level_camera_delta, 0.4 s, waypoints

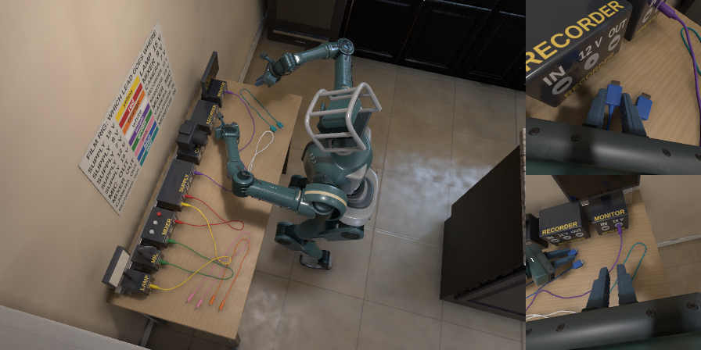R 4 1448 1218, -59 79 16, 26 0 97, 12. L -159 1632 1093, -20 70 69, 96 0 27, 22. Base. Camera 2429, 2 89 45, 100 -2 0

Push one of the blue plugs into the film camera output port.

R500500500 L500487500500500500479
